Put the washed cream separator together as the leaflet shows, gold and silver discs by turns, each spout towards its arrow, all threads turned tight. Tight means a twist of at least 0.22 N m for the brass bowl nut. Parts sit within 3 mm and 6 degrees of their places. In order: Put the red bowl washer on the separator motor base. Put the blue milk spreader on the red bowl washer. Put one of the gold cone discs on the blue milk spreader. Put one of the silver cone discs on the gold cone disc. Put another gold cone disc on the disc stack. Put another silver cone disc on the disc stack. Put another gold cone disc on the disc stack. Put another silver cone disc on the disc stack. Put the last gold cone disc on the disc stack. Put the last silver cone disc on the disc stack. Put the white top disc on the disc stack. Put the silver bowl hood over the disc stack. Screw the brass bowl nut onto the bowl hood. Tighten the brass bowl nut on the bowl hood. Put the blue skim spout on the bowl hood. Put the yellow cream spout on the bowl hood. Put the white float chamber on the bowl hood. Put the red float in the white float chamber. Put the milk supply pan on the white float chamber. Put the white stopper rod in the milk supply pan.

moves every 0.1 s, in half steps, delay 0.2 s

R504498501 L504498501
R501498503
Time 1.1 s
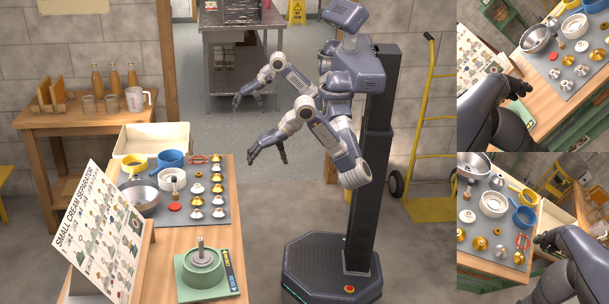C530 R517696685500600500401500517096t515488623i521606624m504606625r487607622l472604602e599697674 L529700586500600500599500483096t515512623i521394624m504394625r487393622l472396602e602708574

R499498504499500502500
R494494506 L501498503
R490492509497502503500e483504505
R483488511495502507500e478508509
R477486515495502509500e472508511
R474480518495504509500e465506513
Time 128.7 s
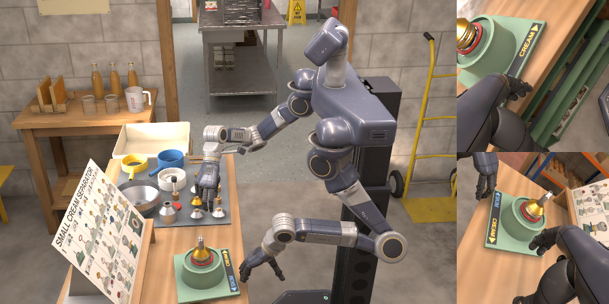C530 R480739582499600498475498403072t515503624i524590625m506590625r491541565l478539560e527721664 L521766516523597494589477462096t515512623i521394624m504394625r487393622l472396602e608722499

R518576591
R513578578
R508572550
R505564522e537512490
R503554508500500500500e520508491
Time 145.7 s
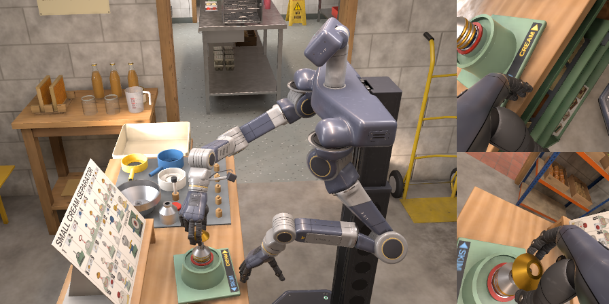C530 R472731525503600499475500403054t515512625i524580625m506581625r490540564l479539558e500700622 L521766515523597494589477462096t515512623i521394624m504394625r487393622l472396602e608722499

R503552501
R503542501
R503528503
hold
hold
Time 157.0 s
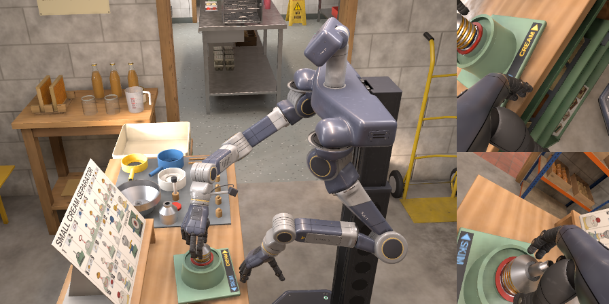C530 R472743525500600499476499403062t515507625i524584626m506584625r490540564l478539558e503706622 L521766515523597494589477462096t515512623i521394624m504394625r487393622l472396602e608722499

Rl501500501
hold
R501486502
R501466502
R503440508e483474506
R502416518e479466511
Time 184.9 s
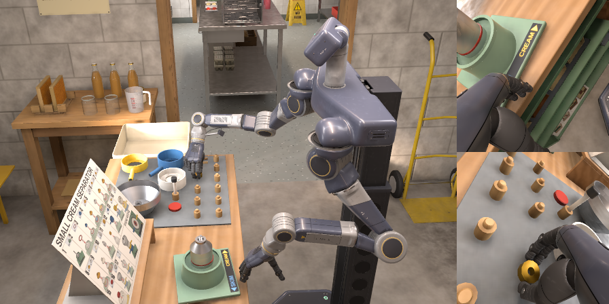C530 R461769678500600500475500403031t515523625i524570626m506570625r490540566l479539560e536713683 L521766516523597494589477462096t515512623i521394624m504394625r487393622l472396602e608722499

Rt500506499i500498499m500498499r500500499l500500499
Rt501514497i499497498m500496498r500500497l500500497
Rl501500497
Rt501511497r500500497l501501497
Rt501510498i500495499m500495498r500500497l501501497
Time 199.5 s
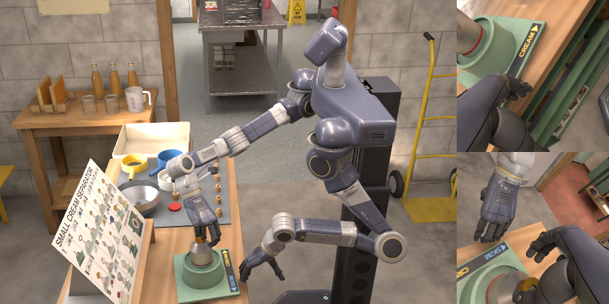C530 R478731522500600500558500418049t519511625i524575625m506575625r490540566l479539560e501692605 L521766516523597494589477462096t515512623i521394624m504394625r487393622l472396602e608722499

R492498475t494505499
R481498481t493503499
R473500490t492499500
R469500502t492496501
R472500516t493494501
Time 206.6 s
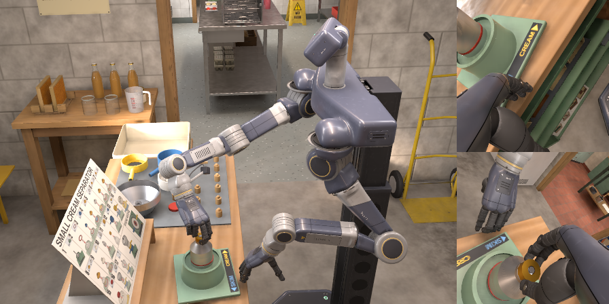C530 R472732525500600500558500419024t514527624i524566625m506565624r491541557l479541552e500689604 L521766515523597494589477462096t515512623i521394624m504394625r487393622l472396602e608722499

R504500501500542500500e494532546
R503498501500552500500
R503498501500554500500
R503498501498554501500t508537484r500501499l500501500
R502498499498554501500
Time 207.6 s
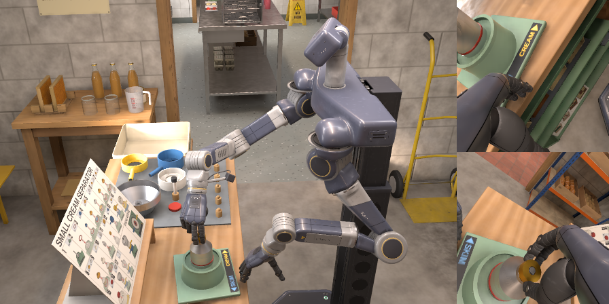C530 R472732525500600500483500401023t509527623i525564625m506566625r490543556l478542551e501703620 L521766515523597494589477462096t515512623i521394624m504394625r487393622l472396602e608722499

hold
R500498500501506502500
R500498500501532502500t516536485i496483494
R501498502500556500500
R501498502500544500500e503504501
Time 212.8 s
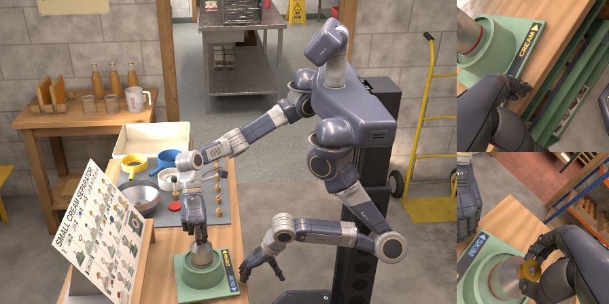C530 R472732526501600500513500401024t515528624i524566625m506567624r490541558l479540553e500699617 L521766515523597494589477462096t515512623i521394624m504394625r487393622l472396602e608722499

R500498500498522501500
R500498500501544502500e501510523
R500498500501554502500r499501499
R500498500498552501500
R498498501498534501500
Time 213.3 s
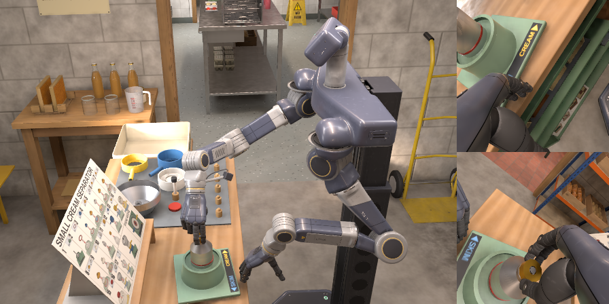C530 R472732526500600500486500401024t515528624i524565625m506567624r490542557l478542551e501702621 L521766515523597494589477462096t515512623i521394624m504394625r487393622l472396602e608722499

hold
hold
hold
R499498503500532500500
R499498503500558500500
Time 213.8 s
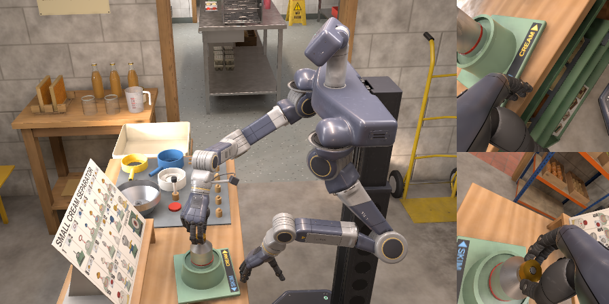C530 R472732525500600500472500404024t515528624i524565625m506567624r490542556l478542551e502703621 L521766515523597494589477462096t515512623i521394624m504394625r487393622l472396602e608722499

R498498501500544500500
hold
R497496503
hold
R497498503501506502500
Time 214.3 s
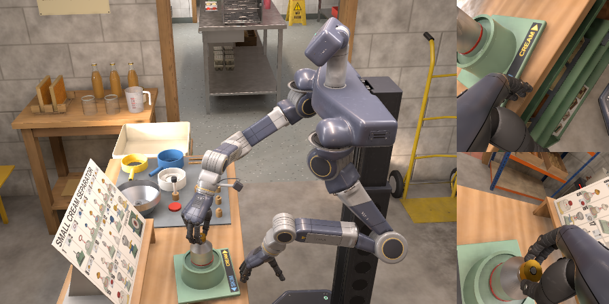C530 R472732525501600500446500416023t514528624i524565625m506567624r490542556l478542551e503704620 L521766515523597494589477462096t515512623i521394624m504394625r487393622l472396602e608722499

R497498503501532502500
R497498503500554500500e503498482
R495498504500542500500
R494498506
Rt511536485i498486495
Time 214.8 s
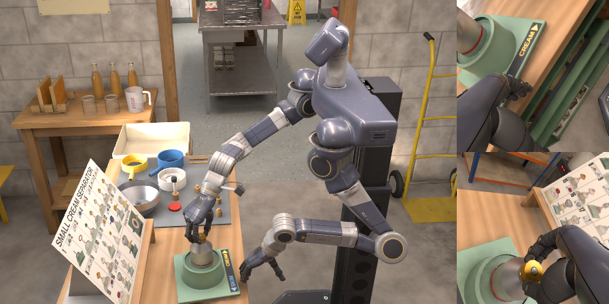C530 R473732525500600499428500431022t510528623i524563625m507567624r490542556l478542551e503705618 L521766515523597494589477462096t515512623i521394624m504394625r487393622l472396602e608722499

hold
hold
hold
R496498506501534502500
R496498506501560502500
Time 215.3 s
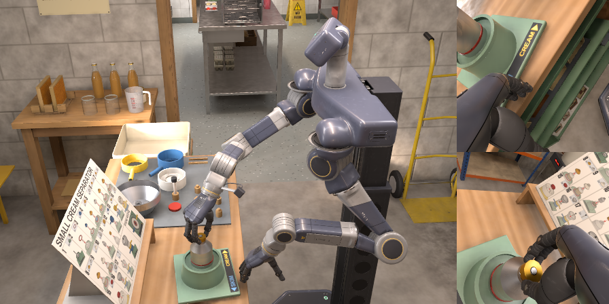C530 R472732525500600499426500433023t512528624i524564625m507567624r490542556l478542551e503704618 L521766515523597494589477462096t515512623i521394624m504394625r487393622l472396602e607722499

R496498508500544500500
R496498508500518500500t509536484m499481492
hold
hold
hold
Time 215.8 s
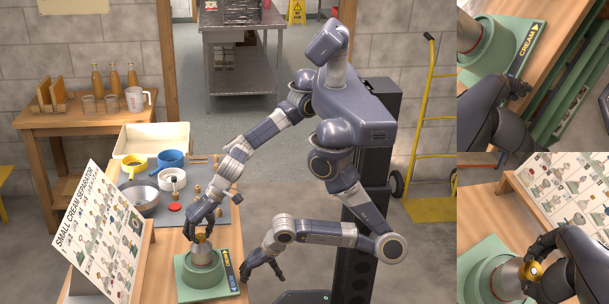C530 R472732525500600499410500457023t513528624i524563625m507568625r490542556l478542551e504704613 L521766515523597494589477462096t515512623i521394624m504394625r487393622l472396602e608722499

hold
R498498507502532499500t510536484
R496498508502558499500
R498498507503546501500
hold
R497498511500506500500
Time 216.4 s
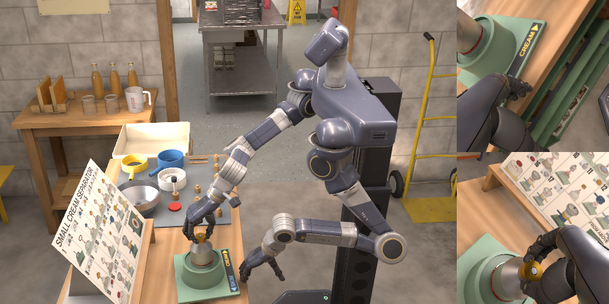C530 R472732524500600499403500475023t514528624i525563625m507568625r490542556l478542551e506703607 L521766515523597494589477462096t515512623i521394624m504394625r487393622l472396602e608722499

hold
R497498511502508499500t511536484m498479491
R497498511502534499500e503484472
R497498511502558499500e509476453
R497498511503546501500
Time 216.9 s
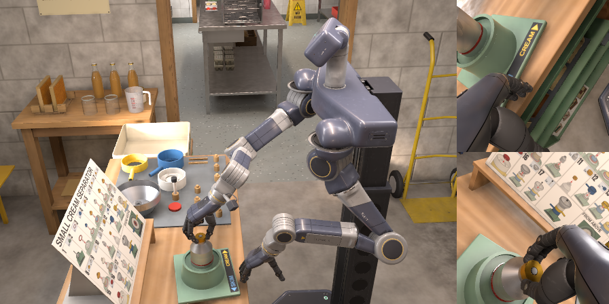C530 R472732524500600499401500483023t513528624i525563625m508569625r490542556l478542551e506703605 L521766515523597494589477462096t515512623i521394624m504394625r487393622l472396602e608722499

Rt513536483m497478490
hold
hold
R498500513501536497500
R498500513501562497500t514536483
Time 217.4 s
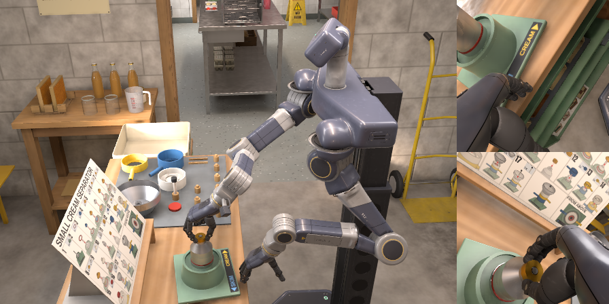C530 R472732524499600500400499509022t512529623i525563625m508568625r490542556l478542551e508700599 L521766515523597494589477462096t515512623i521394624m504394625r487393622l472396602e608722499

R498500513502548499500
Rt497532485i496485494m498478491
R512498517501506497500t492512496m498483494
Rt491506499i499488496m499488496
R507496502500500500500t490502501i500488497m499489496
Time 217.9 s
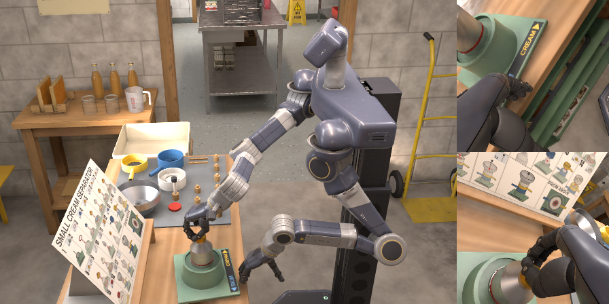C530 R470732525499600500407499538000t529553614i523559623m507561623r490542556l478542551e511696592 L521766515523597494589476462096t515512623i521394624m504394625r487393622l472396602e607722499

Rt489504500i499487497m500489496
R509500501500498500500t490506498i498487496m499488495
Rt490507497i498486495m499488495
R503498501500500500500t490508497i498486495m499488495
hold
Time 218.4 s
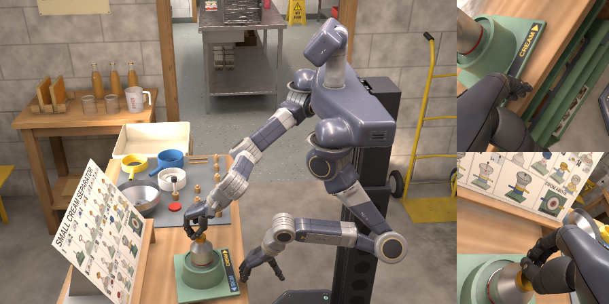C530 R469732525497600499408498538000t529553617i523557625m506557624r490542556l478542551e511696592 L521766516523597494589477462096t515512623i521394624m504394625r487393622l472396602e608722499

Rt491510496i498486495m499489495
Rt491510495m500489495
R503498501500500500500t491510494
hold
Ri498486495m498490495
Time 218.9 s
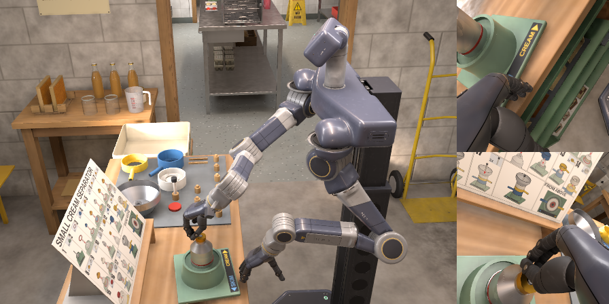C530 R468732526497600499408498539000t527552618i522557625m506554624r490542556l478542551e511696591 L521766515523597494589477462096t515512623i521394624m504394625r487393622l472396602e608722499

Rt493509493
Ri498487495
Rt494509493
R508498499t494509494
R510498499t497508494i499489496
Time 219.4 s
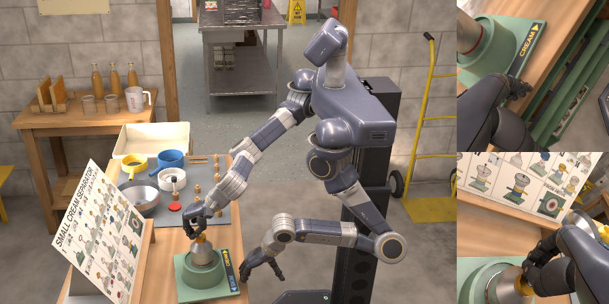C530 R468732526497600499408497539000t525551617i521556625m505552623r490542556l478542551e510696592 L521766515523597494589477462096t515512623i521394624m504394625r487393622l472396602e608722499

R521502499501498496500t495498499i500497499m501498498r500500502l500499501
R529504499502498493500t492480504i502511502m501512501r500499504l501498503
R530504496t491469505i501517503m501518502r500499506l501498507
Rt490463508i502517502m501518502
Rt488459510i501511500m501512501
Rt486456511i501505499m500505500r500500502l500500502
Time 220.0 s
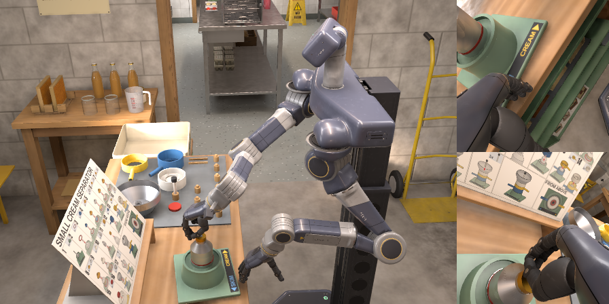C530 R469732526498600499408499540002t525551611i522570628m506566625r490541562l479539556e511696591 L520766515523597494589476462096t515512623i521394624m504394625r487393622l472396602e608722499

Rt484451511i501500499r500500502
R527510497t483450509
Rt483449507i500498499r500499501
R531518498504488494500t483447504i500499499r500499501
R531520498504450494500t483446502
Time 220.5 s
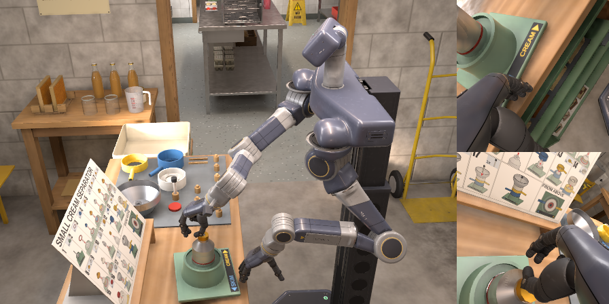C530 R468730526497600498408498540018t520541617i523575627m506574625r490541565l478539559e510695591 L521766515523597494589476462096t515512623i521394624m504394625r487393622l472396602e608721499

R531522498504408494500t483448502r500500501
R534526501504388494500i500499500e474550599
R534530506505384496500t485453501i500499499e479540600
R532532513507382496500t485454501e486534591
R529530518505384496500t486453502e490524577
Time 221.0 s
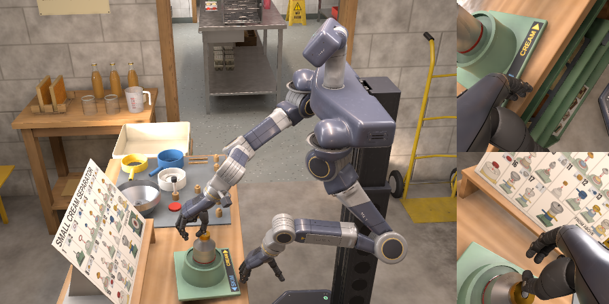C530 R468728523498600498403498477020t517540620i523575626m506574625r490541566l478539559e505700604 L521766515523597494589477462096t515512623i521394624m504394625r487393622l472396602e608722499

R524526522503392497500t488452503
R520518521502398499500t493452504
R517510520502400499500t497453503e487482513
R510510518504400499500t502458503e485468492
R503512516501420497500t507464502e489472480
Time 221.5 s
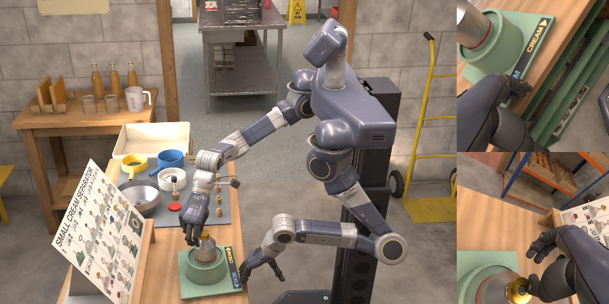C530 R471731523499600499468499405023t506536620i523574625m506574625r490541566l478539559e502703620 L521766515523597494589477462096t515512623i521394624m504394625r487393622l472396602e608722499

R501500502495458497500t510497501
Rt507516502
Rt504519501
hold
R503498503t501507500
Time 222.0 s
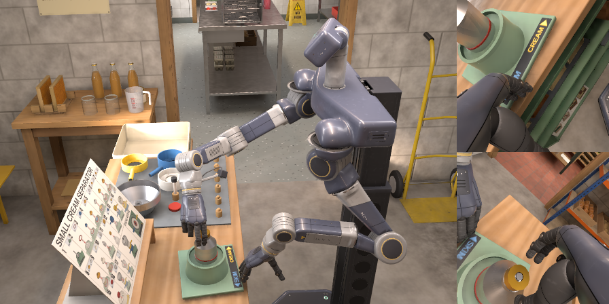C530 R472732525500600500513500401049t514510625i523574625m506574625r490541566l478539559e499698618 L521766516523597494589477462096t515512623i521394624m504394625r487393622l472396602e608722499

Rt501507500
Rt501499500i500492500m500492500
Ri500489500m500488500
R504500501t501503500i500495500m500495500
Rt502514498i500501499m500501498r500500499l500500499
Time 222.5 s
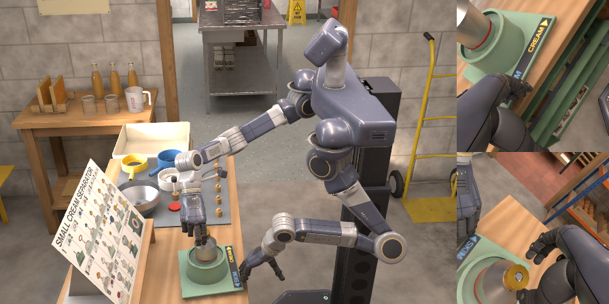C530 R472732525500600500513500401041t514514625i524570625m506570625r490541566l478539559e499698618 L521766516523597494589477462096t515512623i521394624m504394625r487393622l472396602e608722499

Rt503528495i499497498m500497497r500500497l501500497
Rt505539488i498489496m500489494
R505498496500500500500t506538487i498488496m500488495r500500497l501501497
Rt507529488i499487496m499487496r500500497l501500498
Rt504513495i499490498m499491498l500500498
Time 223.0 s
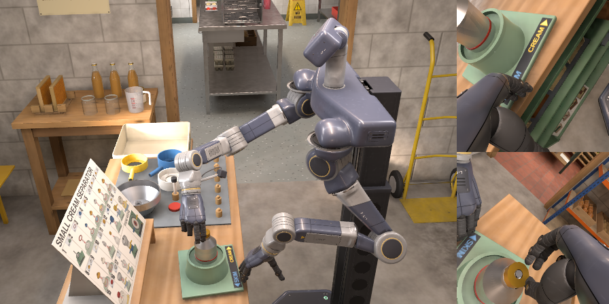C530 R471733526500600500513500401004t512540619i522559622m506559620r490540563l479539557e499698618 L521766516523597494589476462096t515512623i521394624m504394625r488394622l472396602e608722499

Rt502505500i500492499m500493500r500500497l500500498
Rt499481508i502506503m501508505r500500505l500500505
Rt499482507
Rt499482507
Rt501483506i500502501m500503501l500500501
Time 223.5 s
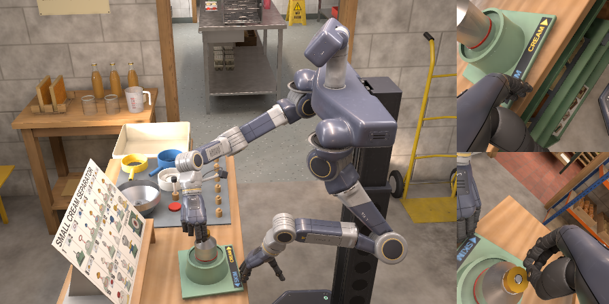C530 R472732524500600499513499401000t514544620i524560625m506559624r490540565l479539559e499697617 L521766515523597494589477462096t515512623i521394624m504394625r488393622l472396602e608722499

Rt502482505
Rt503481504
Rt504480504
Rt505479504
Rt506478504
R504506513t506478504
Rt507477503
Rt508476503
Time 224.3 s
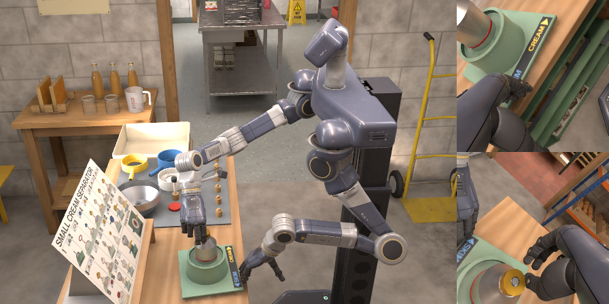C530 R472731523500600499513499401010t512537623i524562626m506562625r490540566l479539560e499697617 L521766515523597494589477462096t515512623i521394624m504394625r488393622l472396602e608722499

R504508513502512499500t509476503
R505508515502536499500t510475503
R506508517502552499500t511475503
R509508516502556499500t512474503
R513508513501544497500t513472503 Lr499498500
R515508512501522497500t514471503 Lr499498499
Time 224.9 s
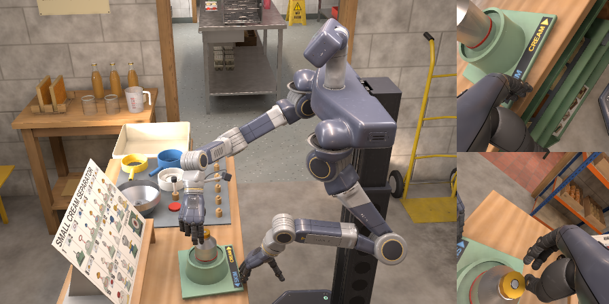C530 R470731524499600499491499400011t511536623i524562626m506562625r490540566l479539560e499699620 L521766515523597494589477462096t515512623i521394624m504394625r488394622l472396602e608722499

Rt515470503 Lr499497499
Rt515469503
Rt516468503
R516508509t517468503 Lr500497499
R511506507t518467503 Lr500496499
R508504504t518467502
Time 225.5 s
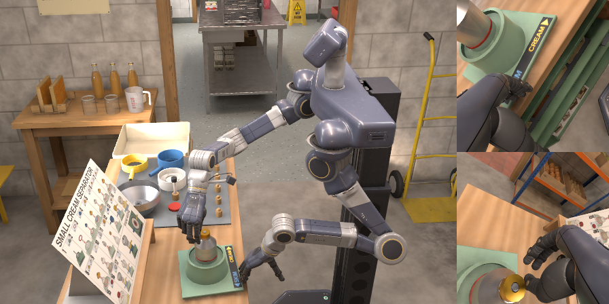C530 R470731524499600499472499404011t512536623i524562626m506562625r490540566l479539560e500701621 L521766515523597494589477462096t515512623i521394624m504394625r488394622l472396602e608722499

R507504502
R508498504t516470501 Lr499496499
R511490507t515473501
R513482508t513475501
R515476506t512477500
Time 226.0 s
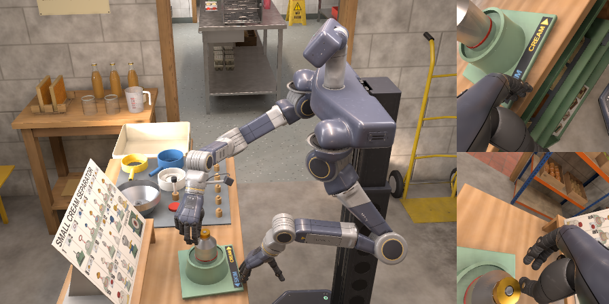C530 R468731523499600499472499404019t517528625i524562626m506562625r490540566l479539560e500699620 L521766515523597494589477462096t515512623i521394624m504394625r488394622l472396602e608722499

R515480506t512482500
Rt499505500
R500496500t491521500
Rt489522499 Lr500501500
Rt492514498
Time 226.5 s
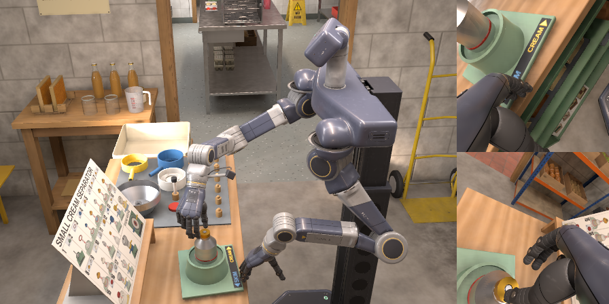C530 R470726524500600500472500404035t525512626i524562626m506562625r490540566l479539560e499698619 L522766516523597494589477462096t515512623i521394624m504394625r487391621l472396602e608722499

hold
Rt498498499i500504500m500505500 L505498503
R503496501t500488500i500513500m500513500 L515496501
R501496502 L528494501r500501500
L537492503
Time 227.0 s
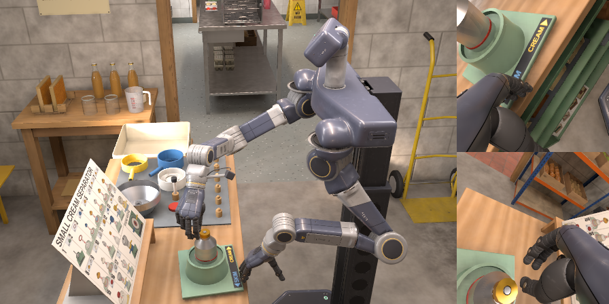C530 R469726523500600500472500404018t515530624i524563626m506563625r490540566l479539560e499697619 L521766515523597494589477462096t515512623i521394624m504394625r487392621l472396602e608722499

R504496505 L539492504
R510498511 L539492504
R516500518e500504519 L537492504
R520502523 L535492503
R521502525 L532494502
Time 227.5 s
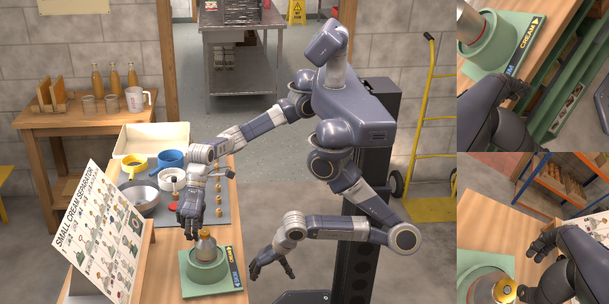C530 R470725524500600500472500404042t515519625i524575626m506575625r490540566l479539560e499698620 L530764516523597494589477462096t515512623i521394624m504394625r487393621l472396602e617714500

R520502523 L522496501
R517502520 L509498501
R511512513
R504522505 L501500502
R503526501
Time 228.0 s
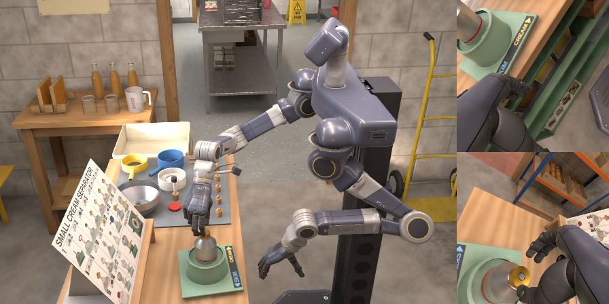C530 R475726529500600500472500404042t515518625i524575626m506575625r490540566l479539560e500701626 L536763516523597494589477462096t515512623i521394624m504394625r487393621l472396602e624707502

R504524501
R503514501
hold
hold
hold
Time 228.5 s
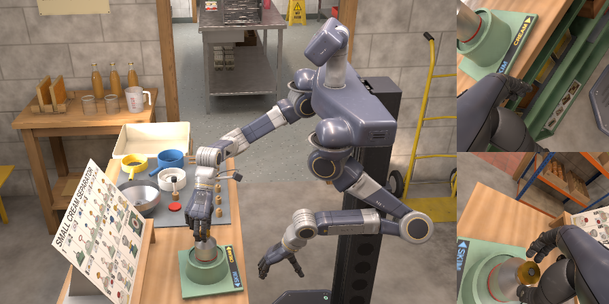C530 R475732530500600500472500404042t515518625i524575626m506575625r490540566l479539560e501704626 L536763516523597494589477462096t515512623i521394624m504394625r487393621l472396602e624707501

hold
hold
L501498504
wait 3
R503500503t500510500i500490500m500491500
Rt500513500i500487500m500488500
R501498504t500503500i500497500m500497500
